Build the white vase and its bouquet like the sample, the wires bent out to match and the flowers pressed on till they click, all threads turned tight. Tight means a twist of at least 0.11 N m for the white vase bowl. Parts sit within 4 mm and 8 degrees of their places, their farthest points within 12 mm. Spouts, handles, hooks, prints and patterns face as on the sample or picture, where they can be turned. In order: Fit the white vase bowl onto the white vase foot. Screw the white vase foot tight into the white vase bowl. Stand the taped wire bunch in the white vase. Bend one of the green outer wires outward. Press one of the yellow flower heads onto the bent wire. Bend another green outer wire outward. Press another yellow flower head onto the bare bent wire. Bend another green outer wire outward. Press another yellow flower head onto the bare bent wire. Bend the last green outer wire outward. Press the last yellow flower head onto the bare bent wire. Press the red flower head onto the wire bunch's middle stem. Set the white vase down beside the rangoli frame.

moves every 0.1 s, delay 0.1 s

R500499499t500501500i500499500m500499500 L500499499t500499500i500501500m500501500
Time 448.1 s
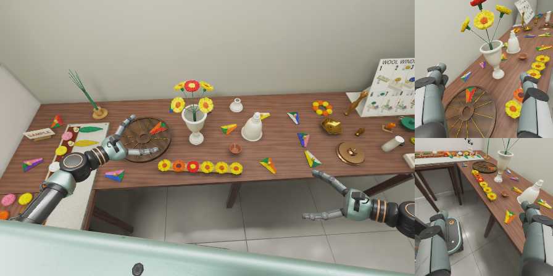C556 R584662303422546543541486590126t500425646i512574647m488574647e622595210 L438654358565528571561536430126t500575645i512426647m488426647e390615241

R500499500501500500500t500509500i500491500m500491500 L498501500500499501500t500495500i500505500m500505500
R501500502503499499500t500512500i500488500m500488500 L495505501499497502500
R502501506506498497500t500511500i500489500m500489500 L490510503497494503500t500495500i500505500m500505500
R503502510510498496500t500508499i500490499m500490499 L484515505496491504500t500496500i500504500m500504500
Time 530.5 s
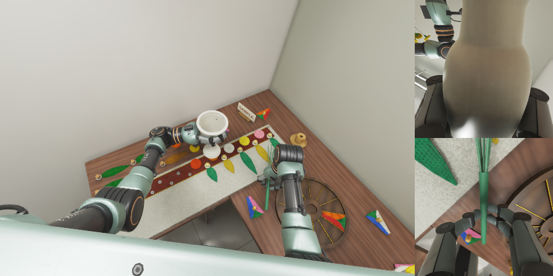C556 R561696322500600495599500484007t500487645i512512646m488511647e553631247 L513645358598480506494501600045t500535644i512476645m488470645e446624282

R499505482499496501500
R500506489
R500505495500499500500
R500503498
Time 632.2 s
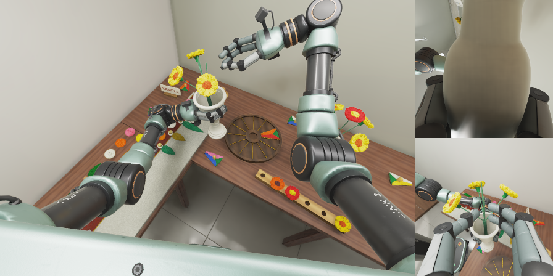C556 R511587371411546499500503600014t500484645i512515646m488515646e558596300 L512626369595469499501501600042t500534643i512478643m488471644e447616295

R494502498
hold
hold
hold
R496501498
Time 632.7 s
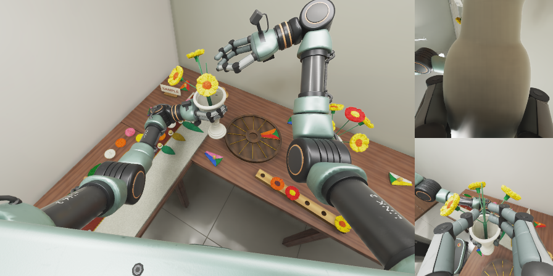C556 R508588371411546499501503600014t500484645i512515646m488515646e556596300 L512626369595469499501501600042t500534643i512478643m488471644e447615295

R490504498
R482508499499500500500
R478510500
R481508499499500500500
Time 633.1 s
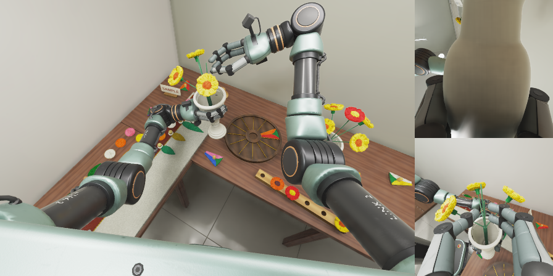C556 R503590371411546499501504600014t500484645i512515646m488515646e553597299 L512626369595469499501501600042t500534643i512478643m488471644e446615295

R487506499
R493502498
hold
R501499498
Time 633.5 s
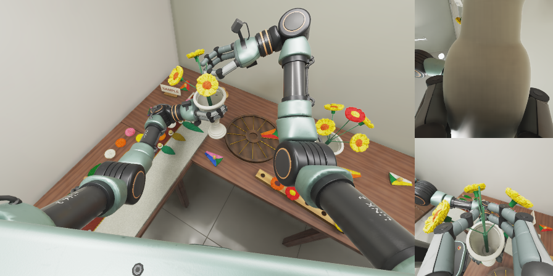C556 R498593371411546498500504600014t500484645i512515646m488515646e549597298 L512626369595469499501501600042t500534643i512478643m488471644e447615295

hold
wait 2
Rt500505500i500496500m500496500
hold
Rt500505500
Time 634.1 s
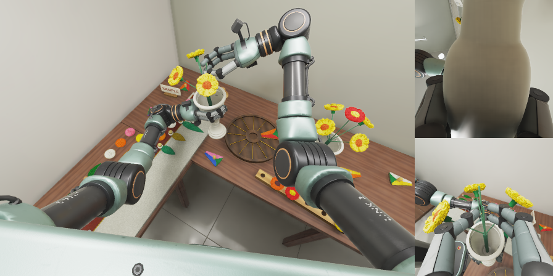C556 R498593371411546498501504600011t500486645i512514646m488514646e549597298 L512626369595469499501501600042t500534643i512478643m488471644e447615295

Rt500505500i500496500m500496500
Rt500505500i500496500m500496500
Rt500505500i500496500 Li500517495m500525493
Rt500504500i500496500m500496500
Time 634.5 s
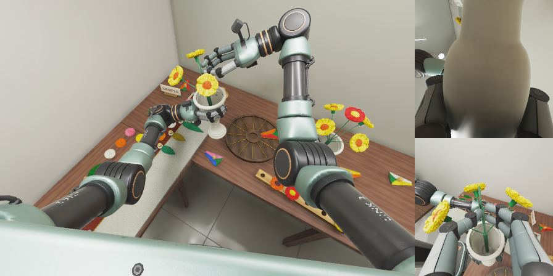C556 R498593371411546498501504600001t500492645i512509646m488510646e549597298 L512626369595469499501501600042t500534643i512478643m488471644e447615295

Ri500496500m500496500
Rt500502499i500499500m500499500
Rt500505497i500498499m500497498
Rt500509496i500496498m500494497
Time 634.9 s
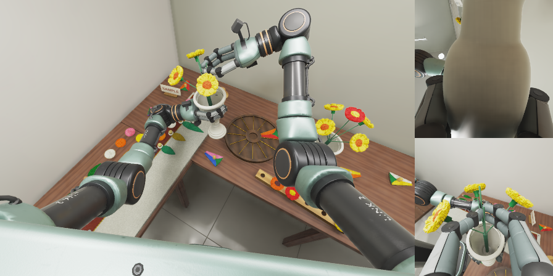C556 R498593371411546498501504600000t500493646i512506646m488509647e549597298 L512626369595469499501501600042t500534643i512478643m488471644e447615295

Rt500509495i500495497m500493496
R502499499499499502500m500492497
R504500500498498504500t500508496i500495498
R509501501498497506500
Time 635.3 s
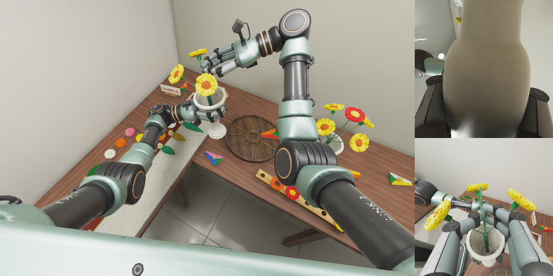C556 R499593371410544497499506600000t500497643i512505645m488506645e550597299 L512626369595469499501501600042t500534643i512478643m488471644e447615295

R514503502497496509500
R517505503496495512500
R518506503497495514500
R515505501498495512500t500506497i500496498m500496498
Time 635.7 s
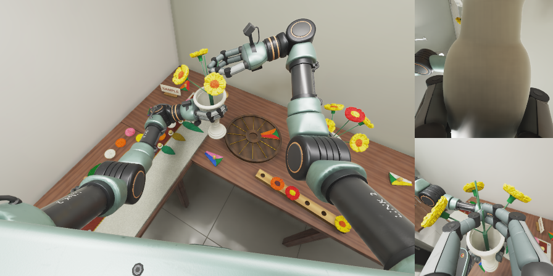C556 R504594373405531489492510599000t500497644i512505645m488505645e556595301 L512626369595469499501501600042t500534643i512478643m488472644e447615295

R511504500499497509500t500507497i500495498
R506501499500498505500t500504498i500498499m500498499
R502500498500499502500t500502500i500499500m500499500
Rm500499500 L500498498501500500500
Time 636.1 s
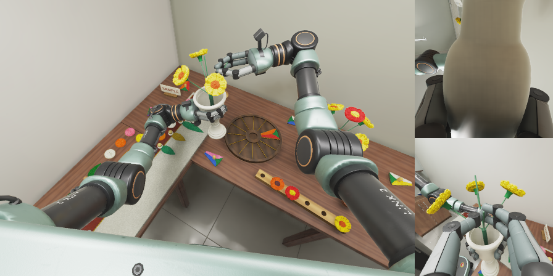C556 R508596373403519485486510599000t500497644i512505645m488506645e560592302 L512626369595469499501501600042t500534643i512478643m488472644e446615295

hold
hold
hold
R501496498t500499500i500501500m500501500
R502493499t500484502i500515502m500514502
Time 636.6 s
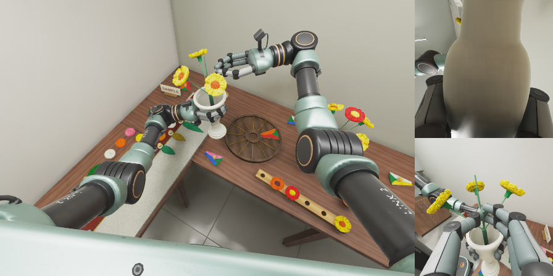C556 R508596373403519485486510599000t500497645i512506646m488506646e560592303 L512626369595469499501501600042t500534643i512478643m488472644e447615295

R504488500t500469501i500530501m500529501
R506483500t500466501m500528501
R508479501t500474499i500524499m500524499
R511476502t500486499 L499499498
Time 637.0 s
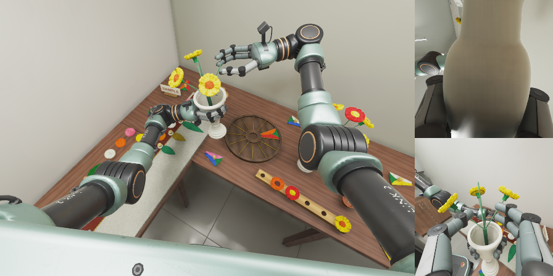C556 R510591374403519485486510599046t500468647i512531647m488531648e561590304 L512626369595469499501500600042t500534643i512478643m488472644e447615295

R515477504500502499500 L497501499500499501500
R519482506501504498500 L494504500501499503500
R525489510502507497500 L490508500502498505500
R531497513502510496500 L485512501503497507500
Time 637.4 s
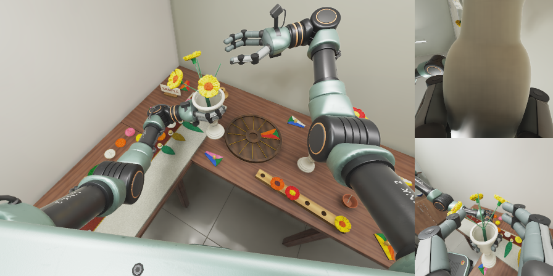C556 R517583378403521489490509599065t500458646i512540647m488541647e565585306 L510628370596471500500500600042t500534643i512478643m488472644e446615295

R538506517503513494500 L481516503503497509500
R543512520503516493500 L477519504504496511500
R546516521504517492500 L474519505504495512500
R546517520504517492500 L473519505503495512500
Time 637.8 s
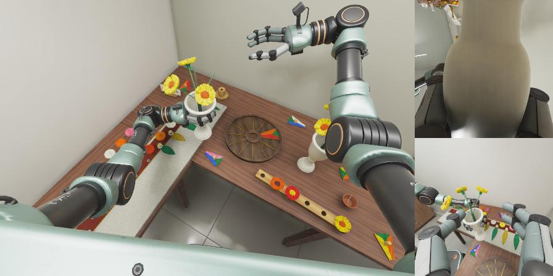C556 R534586387405530509511505599065t500458646i512541647m488541646e574585304 L501636372599484504495494600042t500534643i512478643m488472644e440616295

R548518519504517491500 L471517506503496511500
R551518517504518491500 L472516506503496510500
R554517513504517491500 L476512505503496509500
R557518509504517490500 L481509503502497508500
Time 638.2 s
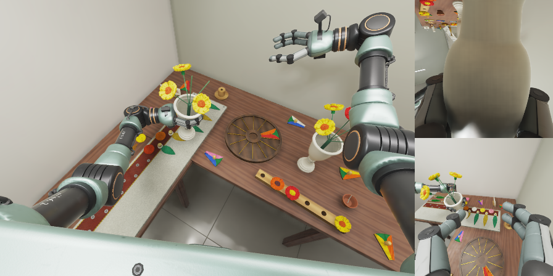C556 R556595396415540534536497593065t500458646i512541647m488541646e583587301 L490644375599499510490489599042t500534643i512478643m488472644e433616294

R559518506503516489500 L487505502502498505500
R560518504503516489500 L491503501501498503500
R560517501503516489500
R562518498503516488500
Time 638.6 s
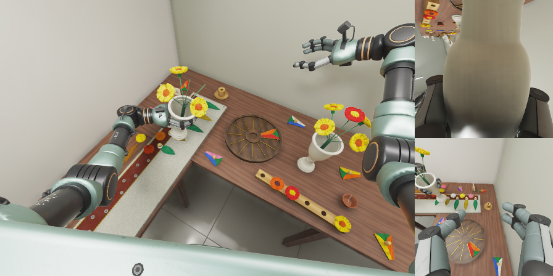C556 R581603400433550554555485582065t500458646i512541647m488541646e592589295 L484647377599505513487486598042t500534643i512478643m488472644e430616294

R560516494503514488500
R560517491502513487500
R559516487502513487500
R558516483501513487500
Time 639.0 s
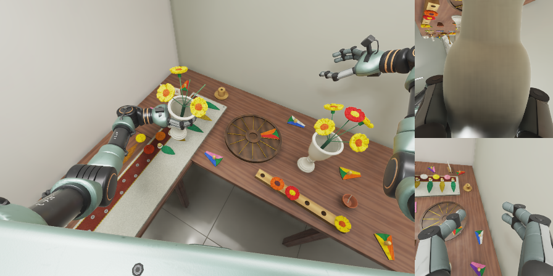C556 R608611398455558568567472569065t500458646i512541647m488541646e601592287 L484647377599505514487486598042t500534643i512478643m488472644e429616294

R559517479501512486500
R558517476500511486500
R554517472499510486500
R550517469499509486500
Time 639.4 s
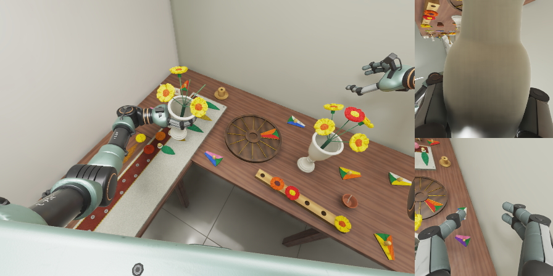C556 R634619389479565574570458557065t500458646i512541647m488541646e609595277 L484647377599505514487486598042t500534643i512478643m488472644e429616294

R548520463497508486500
R544522459496506486500
R535524456495504487500
R527528452493503488500
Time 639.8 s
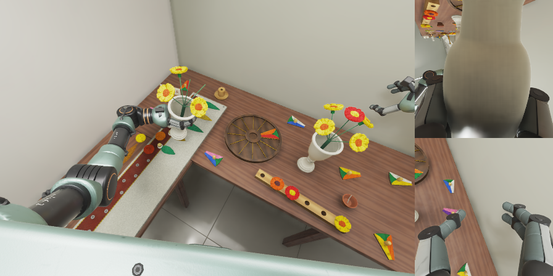C556 R654628374501570572566446552065t500458646i512541647m488541646e617597263 L484647377599505514487486598042t500534643i512478643m488472644e429616294

R516530450491501490500
R508532450490500492500
R498535450489498495500
R489537449488497498500
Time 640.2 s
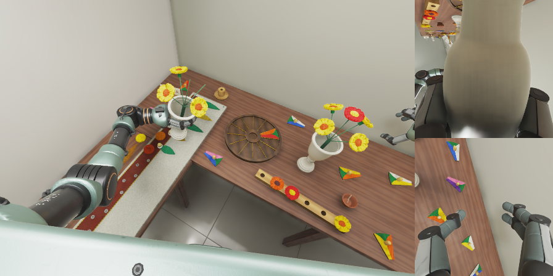C556 R661642353512578562559444559065t500458646i512541647m488541646e623597245 L484647377599505513487486598042t500534643i512478643m488472644e429616294

R483536450488497500500
R479535451487497502500
R474534450487497504500
R472533449487497505500 L499499499500500501500
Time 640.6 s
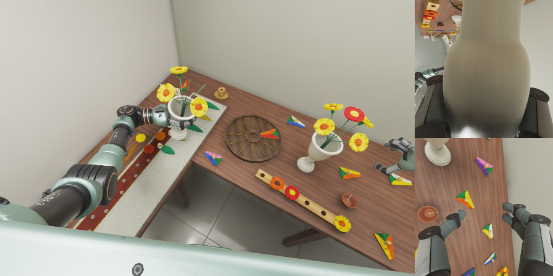C556 R653659332509588547556457570065t500458646i512541647m488541646e627593230 L484647377599505514487486598042t500534643i512478643m488472644e429616294

R470530449487498505500
R470526450486498506500
R468525448486498507500
R468523450487499507500
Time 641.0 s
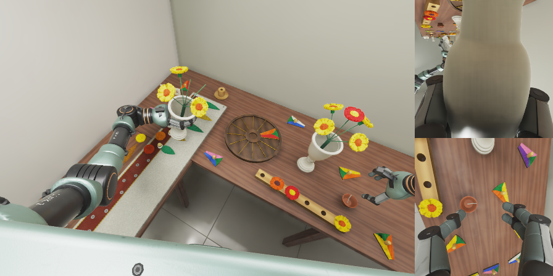C556 R641672311500596530556475579065t500458646i512541647m488541646e629587221 L484647377599506513487486598042t500534643i512478643m488472644e429616294

R469525452487499507500
R473525458488499506500
R479523467491499505500 L499498499
R485520476494500503500 Li500516496m500525492
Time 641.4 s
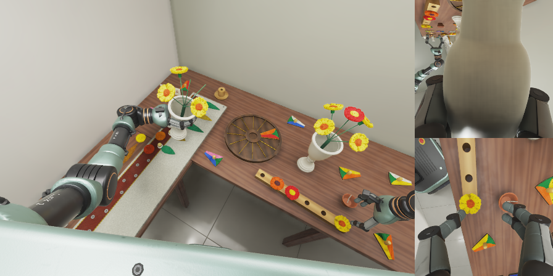C556 R629683292491599513557495582065t500458646i512541647m488541646e628586215 L484647377599506513487486598042t500534643i512478643m488472644e429616294

R492516485496500502500
R496511493
R498505497
hold
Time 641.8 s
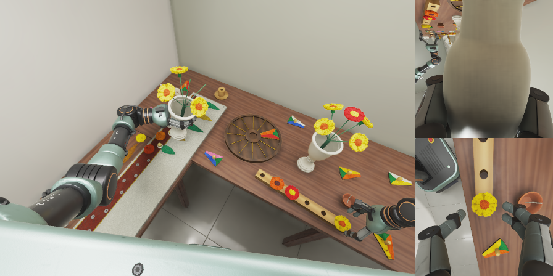C556 R625690286488599508557500582065t500458646i512541647m488541646e623593212 L484647377599506513487486598042t500534643i512478643m488472644e429616295

hold
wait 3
L498499499
hold
hold
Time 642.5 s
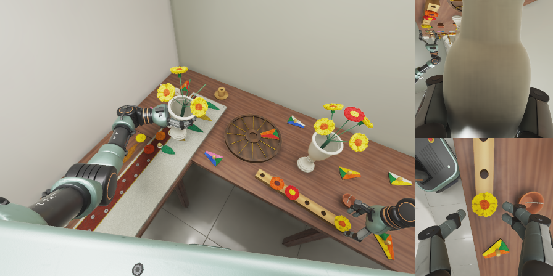C556 R625690286488599508557500582065t500458646i512541647m488541646e623593212 L484647377599506513487486598042t500534643i512478643m488472644e429616295

hold
R499503500
R498508500
R497514501
R497517502
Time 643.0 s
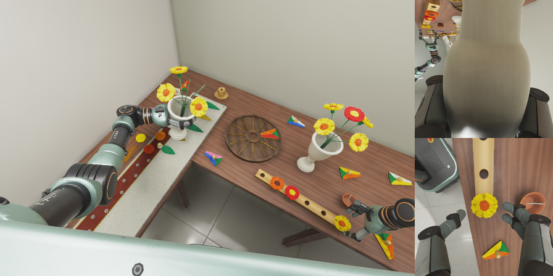C556 R625691286488599508557500582065t500458646i512541647m488541646e621596212 L484647377599506513487486598042t500534643i512478643m488472644e429616295

R497515502
R498510500
R499504499
hold
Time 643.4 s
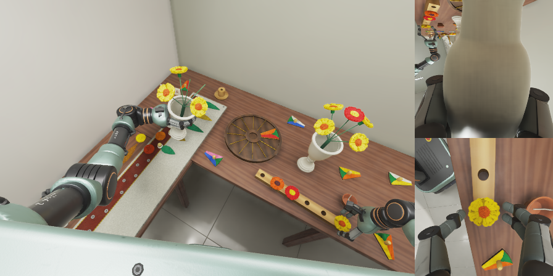C556 R625698287488599508557500582065t500458646i512541647m488541646e616604213 L484647377599506514487486598042t500534643i512478643m488472644e429616295

hold
hold
Rt500505500i500495500m500495500
hold
Rt500505500i500495500m500495500
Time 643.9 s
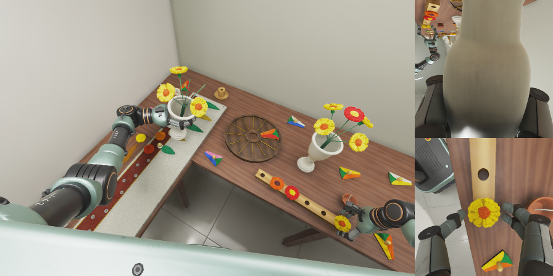C556 R624698287488599508557500582062t500460646i512539647m488539646e616604213 L484647377599506513487486598042t500534643i512478643m488472644e429616295

Rt500505500i500495500m500495500
Rt500505500i500495500m500495500
Rt500505500i500495500m500495500
Rt500502500i500495500m500495500
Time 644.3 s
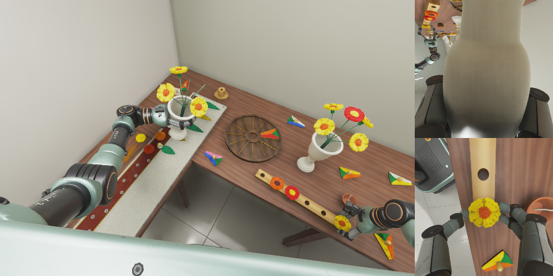C556 R624698287488599508557500582051t500466646i512533647m488534647e616604213 L484647377599506513487486598042t500534643i512478643m488472644e429616295

Rt500507498i500495499
Rt500521494i500486497m500486497
Rt500534487i500476493m500476493
R499498499t500536485i500473491m500472491
R499496499i500471491m500471491
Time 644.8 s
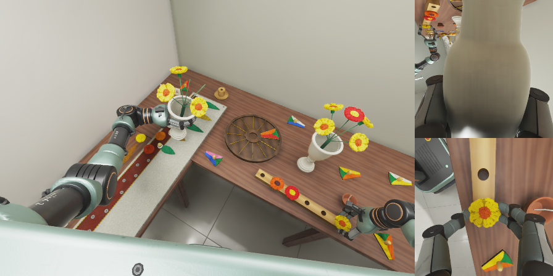C556 R624698287488599508557500582047t500468645i512532647m488532647e616604213 L484647377599506513487486598042t500534643i512478643m488472644e429616295

R500492499t500534486
R500488499
R500483500
R500479501
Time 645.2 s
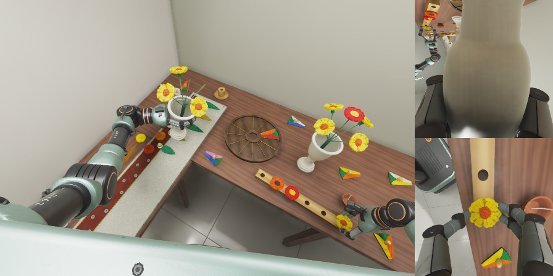C556 R625696287489599508557500582046t500469645i512532646m488532647e618601213 L484647377599506513487486598042t500534643i512478643m488472644e429616295

R504476505501500499500
R508474511503501498500
R514474521505502497500
R520473529506503496500
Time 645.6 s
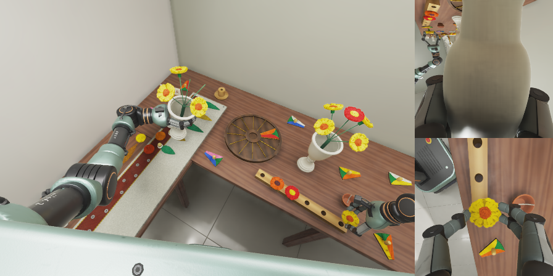C556 R626686290490599510557498582046t500469645i512532646m488532647e624592214 L484647377599506513487486598042t500534643i512478643m488472644e429616295

R525473537507504496500 L499499499501500501500
R530472543508505494500
R531471545509505494500
R531470547509505494500
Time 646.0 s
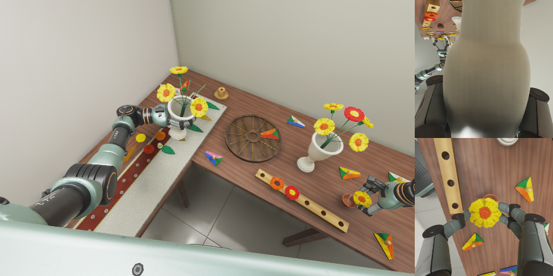C556 R637675306497598519561486578046t500469645i512532646m488532647e627590220 L484647377599506514487485598042t500534643i512478643m488472644e429616295

R529468546509505495500
R527466545509506495500 L499498499500501500500
R524464543509506496500
R522461545509506497500
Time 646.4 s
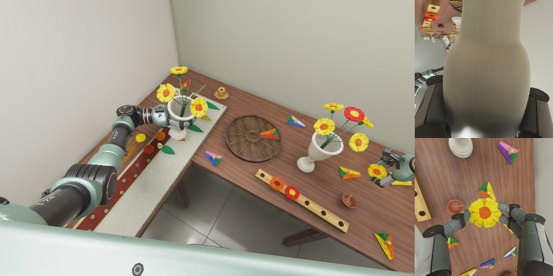C556 R650662326506595532565472570046t500469645i512532646m488532647e625595231 L484647377599506513488486598042t500534643i512478643m488472644e429616295

R517459544508506499500
R513457544508506501500
R506458543508505502500
R498457544508504503500
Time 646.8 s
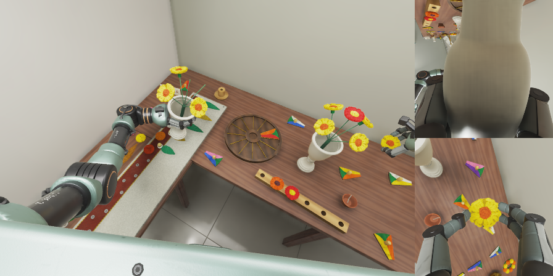C556 R658646345510590542571464561046t500469645i512532646m488532647e623597247 L484647377599506513488486598042t500534643i512478643m488472644e429615295

R489459544506503505500 L499498498
R481460544505501507500
R472465541504499508500
R464469537503497508500
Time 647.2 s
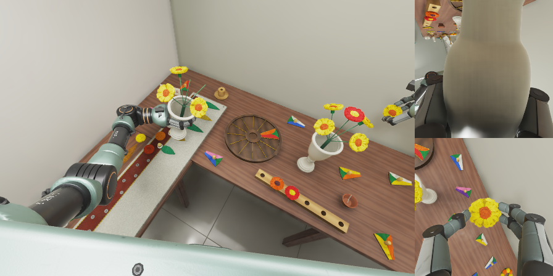C556 R655629365505587549576465554046t500469645i512532646m488532647e617595266 L484647377599506513488486598042t500534643i512478643m488472644e429616294

R457473533502495509500
R451476531501494509500
R447480527500492509500
R443483524499491509500
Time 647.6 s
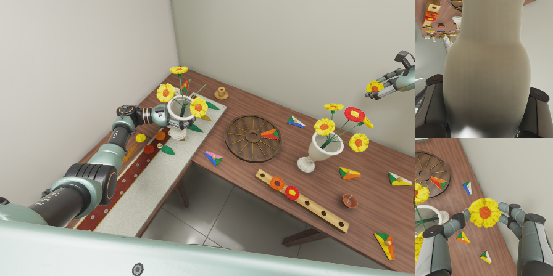C556 R638617380491585552577473558046t500469645i512532646m488532647e609590281 L484647377599506513488486598042t500534643i512478643m488472644e429616294

R441487519499490509500
R439490515498490509500
R439493511497489508500
R438495508497489508500
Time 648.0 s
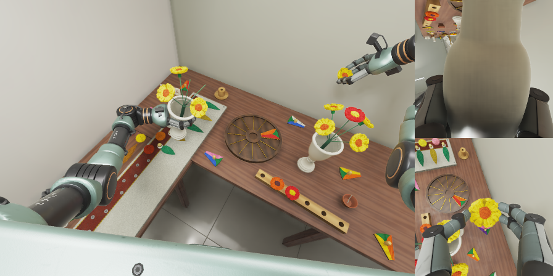C556 R613612390472584547571484569046t500469645i512532646m488532647e600587292 L484647377599506513488486598042t500534643i512478643m488472644e429616294

R437497504496489508500
R437499500496488508500
R436500497496487508500
R438502494495488508500
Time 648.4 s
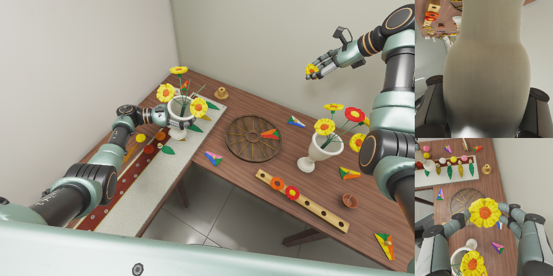C556 R585611392456582536559496581046t500469645i512532646m488532647e589587298 L484647377599506513488486598042t500534643i512478643m488472644e429616294

R437502490495488508500
R438503487495488508500
R438504484494487509500
R440505481494487509500t500533487i500471490m500470490
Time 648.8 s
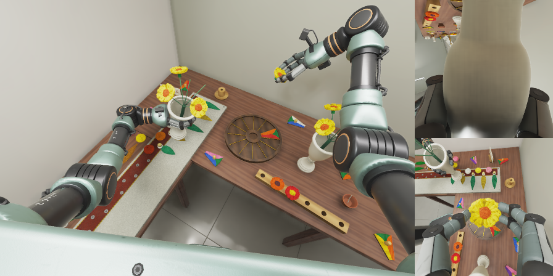C556 R558612389441578521543508590046t500469645i512532646m488532647e577590301 L484647377599506513488486598042t500534643i512478643m488472644e430616294

R441505479494487508500
R444504478495488508500
R450504478495489507500
R459504481495491506500
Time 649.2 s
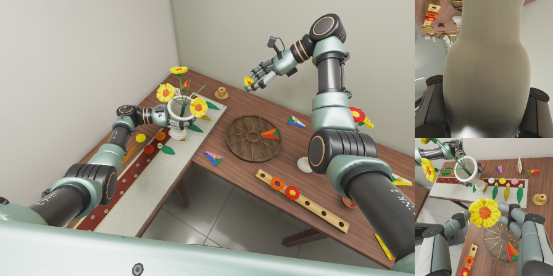C556 R533615380430571502524520595046t500469645i512532646m488532646e565592302 L484647377599506513488486598042t500534643i512478643m488472644e430616294

R469502486497493505500
R480500490498496504500
R489500493499498502500
R496500496499499501500
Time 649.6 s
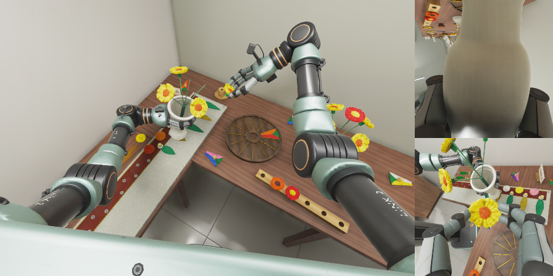C556 R519616375425566491512527596046t500469645i512532646m488532646e559594301 L484647377599506513488486598042t500534643i512478643m488472644e430616294

hold
hold
R501498498
hold
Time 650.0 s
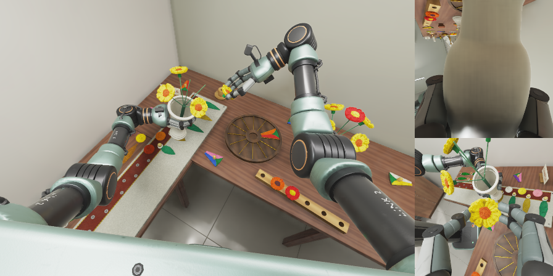C556 R517616374425565490511528595046t500469645i512532646m488532646e558594301 L484647377599506513488486598042t500534643i512478643m488472644e430616294

hold
L501498498
hold
hold
L501498498
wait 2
R497496500
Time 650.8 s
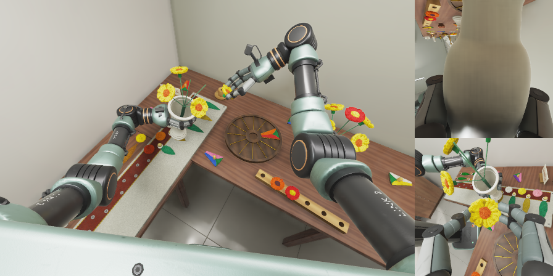C556 R517616374425565490511528595046t500469645i512532646m488532646e558594301 L484647376599506513488486598042t500534643i512478643m488472644e430616294

R492493502
R486487504500499499500
R481483506
R477481507
